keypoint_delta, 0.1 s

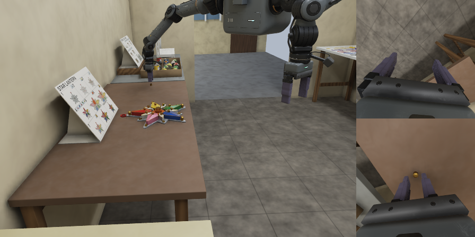R -230 497 1957, 0 100 0, -12 0 -99, 32. L 401 301 873, 0 100 0, -81 0 -59, 94. Base. Camera 545, -1 39 92, 100 4 0

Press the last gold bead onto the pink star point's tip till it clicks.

R500504500 L500500500 B500500500
